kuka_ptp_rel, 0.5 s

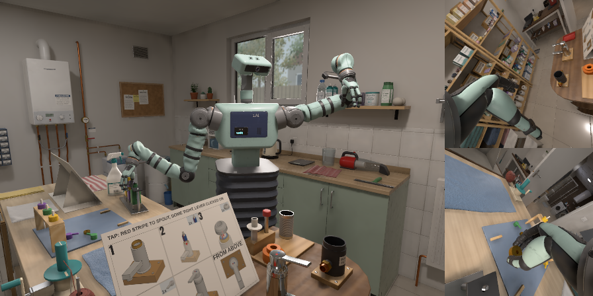R joints 0 9 96 113 85 -134 -8, 73 -601 157, 0 -1 -100, 92 -40 0, 19, tips 13 23 104, 18 55 105, 3 56 105. L joints -7 104 50 118 137 -108 72, 318 366 561, 0 0 -100, -100 0 0, 81, tips 13 10 103, 18 -89 104, 3 -90 105. Torso joints 454. Base. Camera 1360 -246 571, -98 9 -17, 9 100 -1

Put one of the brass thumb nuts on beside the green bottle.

R: PTP_REL {A1 -17.56, A2 -0.67, A3 -5.94, A4 0.60, A5 21.32, A6 0.17, A7 -2.33}
R: GRIP(4.4)
L: PTP_REL {A1 -0.04, A2 0.19, A3 -0.19, A4 -0.10, A5 -0.14, A6 0.31, A7 -0.17}
